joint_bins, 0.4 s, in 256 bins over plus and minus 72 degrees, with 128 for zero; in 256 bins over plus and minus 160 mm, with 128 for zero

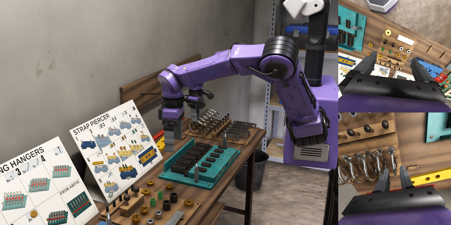R joints 120 -6 -40 79 63 -69 -15, 553 -434 88, 0 0 -100, 20 98 0, 30. L joints 163 29 14 103 -10 -82 44, 479 284 261, 0 0 -100, 0 100 0, 94. Torso joints 719. Base. Camera 177 1411 759, 26 -91 -32, -96 -26 -2

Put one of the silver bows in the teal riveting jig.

127 128 129 128 128 130 127 82 128 128 128 128 128 128 128 255 128 128 128 128
